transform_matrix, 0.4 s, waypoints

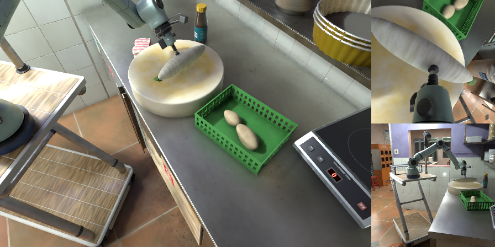R 679 428 977, 57 -27 -77, 19 -87 45, 0. Camera 935 -281 1553, -19 56 -81, 96 28 -4
matrix: 0.796 0.191 0.574 0.679 0.404 -0.874 -0.270 0.428 0.450 0.447 -0.773 0.977; gripper: 0.000

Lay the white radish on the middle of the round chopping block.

matrix: 0.795 0.190 0.577 0.643 0.405 -0.874 -0.270 0.469 0.452 0.448 -0.771 0.949
